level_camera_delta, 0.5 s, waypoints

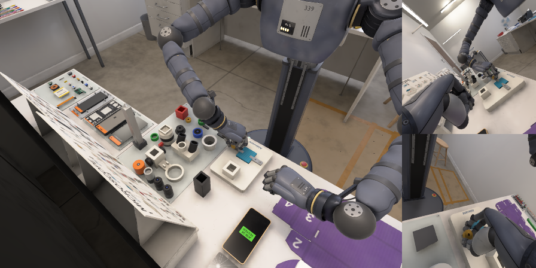R 88 714 566, 0 100 0, 100 0 -8, 12, tips 15 31 124, 25 58 125, 0 58 124, -10 42 56, -22 42 51. L 168 607 337, -33 87 38, 57 50 -65, 0, tips 21 -44 80, 18 -47 124, 6 -44 74, -10 -40 66, -22 -39 60. Base. Camera 754, -4 75 66, 100 5 0

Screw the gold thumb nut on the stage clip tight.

R500500499501546500488t505537481i495481491m505482491r499500501l501499500 L500500500t501499501i500499501m500500500r500500500l500500501
